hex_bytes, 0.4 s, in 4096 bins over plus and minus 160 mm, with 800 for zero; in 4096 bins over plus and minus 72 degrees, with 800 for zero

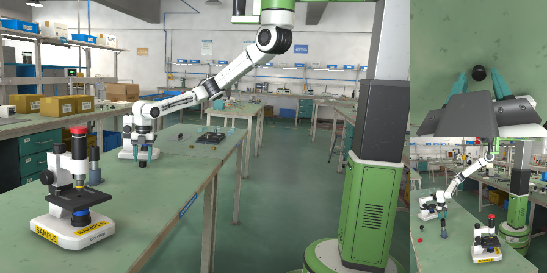R -262 387 1428, 0 100 0, -100 0 -4, 52. Base. Camera 422, 1 19 98, 100 -5 0

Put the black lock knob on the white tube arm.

8058008B5804802800E66800800800
